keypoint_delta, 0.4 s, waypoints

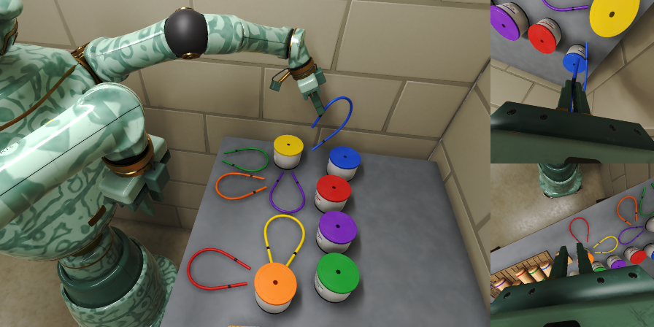R -161 448 329, 1 99 10, 34 -10 93, 18. L 219 549 738, 48 86 -15, 5 14 99, 6. Camera 805, 0 73 69, 100 0 0

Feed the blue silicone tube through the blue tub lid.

R501500500499501500499501500 L556575520541470518542476529
